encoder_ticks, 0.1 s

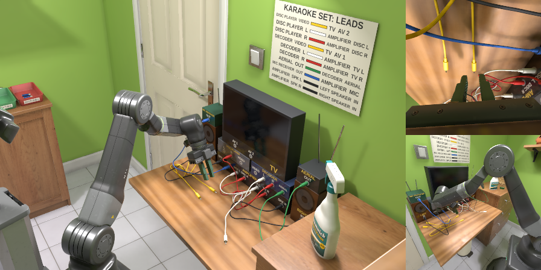R joints -15 49 71 -25 73 122, 637 6 868, -5 -43 -90, 99 -11 0, 22. Torso joints 365. Base. Camera -393 -850 1822, 66 57 -49, 65 -76 -1
1872,2603,2851,1765,2875,3437,22,365,0,0,2048

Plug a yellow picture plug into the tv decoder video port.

1877,2612,2849,1769,2876,3454,22,365,0,0,2048
